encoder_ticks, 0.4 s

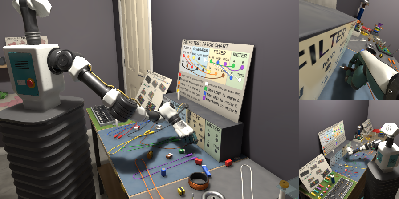R joints -17 55 78 11 -86 142, 209 -725 37, 10 -34 -94, -70 -69 18, 0, tips 17 35 106, 20 56 108, 6 45 62, -10 44 55, -22 42 50. Torso joints 446. Base. Camera -836 -903 637, 88 35 -32, 36 -93 -3
1849,2672,2933,2170,1073,3662,0,17,35,106,20,56,108,6,45,62,-10,44,55,-22,42,50,446,0,0,2048

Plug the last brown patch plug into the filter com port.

1853,2679,2917,2177,1086,3655,0,18,45,101,21,46,103,6,45,62,-10,43,55,-21,42,50,446,0,0,2048
